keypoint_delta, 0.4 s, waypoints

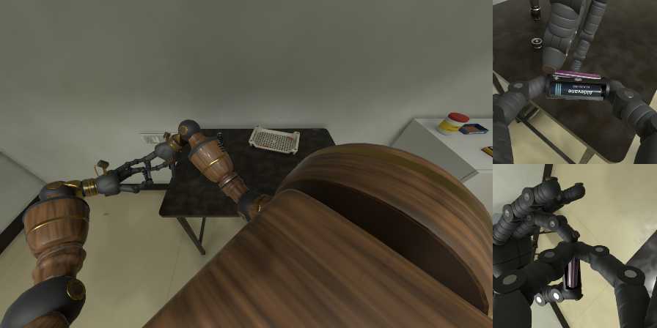R -377 507 444, -76 62 -21, 52 76 39, 0, tips 0 -9 145, 23 92 138, 0 4 147, -23 95 136. L -391 519 409, 76 34 55, 58 0 -81, 49, tips 0 36 145, 23 -77 145, 0 -31 146, -23 -77 145. Camera 671, 0 74 68, 100 0 0

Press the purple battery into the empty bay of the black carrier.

R499503495498496498502503501t500507497i500505496m500488495r500503498 L500499501490501513508500489t500473492i500500500m500534488r500500500
